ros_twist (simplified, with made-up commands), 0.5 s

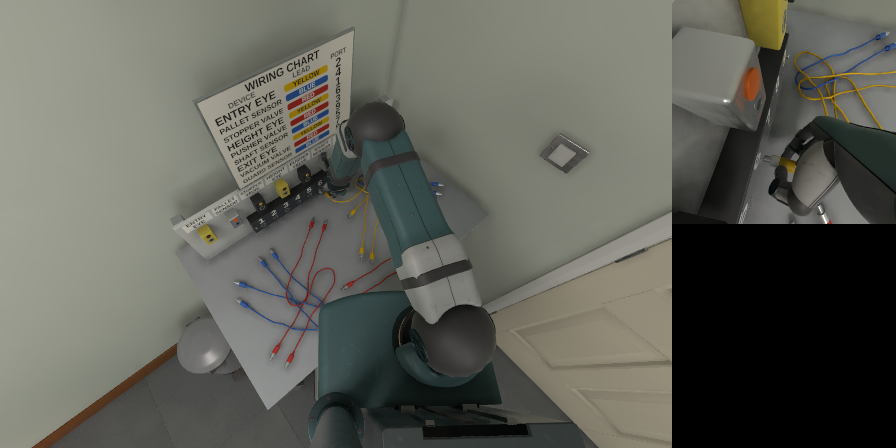R 608 203 48, 12 66 -74, 30 -73 -61, 2, tips 18 34 106, 19 57 108, 7 45 63. Camera 5 172 941, 47 -1 -88, -2 -100 0

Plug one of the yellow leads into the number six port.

twist: {linear: {x: -0.008, y: -0.005, z: 0.001}, angular: {x: 0.00, y: 0.00, z: -0.01}}
gripper: {position: 0.000}
thumb: {thumb_x: 0.000, thumb_y: -0.011, thumb_z: 0.007}
index: {index_x: -0.002, index_y: 0.009, index_z: 0.006}
middle: {middle_x: 0.000, middle_y: 0.000, middle_z: -0.002}
